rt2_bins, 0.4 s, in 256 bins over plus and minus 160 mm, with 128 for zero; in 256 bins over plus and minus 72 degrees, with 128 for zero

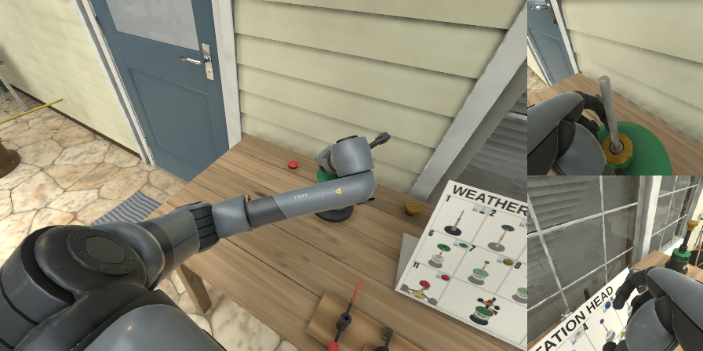R 595 -324 1082, 46 33 -82, 48 -87 -9, 25, tips 17 18 108, 26 74 109, 6 44 75, -13 40 67. L 671 171 916, 41 -25 -88, -40 -91 7, 28, tips 17 -16 108, 27 -77 109, 6 -43 75, -13 -40 66. Base. Head 36 44. Camera 117 48 1403, 58 42 -69, 58 -81 0

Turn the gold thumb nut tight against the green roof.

0 128 128 128 128 128 128 189 128 128 128 128 128 128 128 128 128 128 128 128 127 127 128 128 128 164 181 128 128 128 128 128 128 128 128 128 128 128 128 128 128 128 128 128
